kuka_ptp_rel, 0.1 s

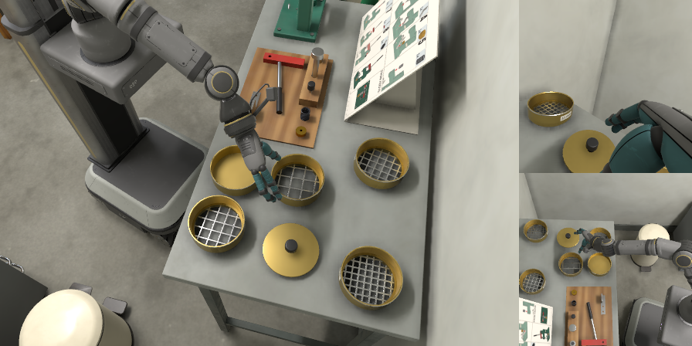R joints 34 45 35 82 91 -29 -57, 685 -134 147, 51 21 -84, 49 -86 9, 81, tips 13 -10 103, 18 89 104, 3 90 105. Torso joints 524. Base. Camera 896 -507 882, -29 42 -86, 84 54 -2

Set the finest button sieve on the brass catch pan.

PTP_REL {A1 -1.34, A2 0.71, A3 -0.63, A4 -0.90, A5 -1.65, A6 -0.34, A7 0.88}
GRIP(69.6)
SET_thumb({thumb_x 0.0, thumb_y 5.0, thumb_z 0.0})
SET_index({index_x 0.0, index_y -5.0, index_z 0.0})
SET_middle({middle_x 0.0, middle_y -6.0, middle_z 0.0})
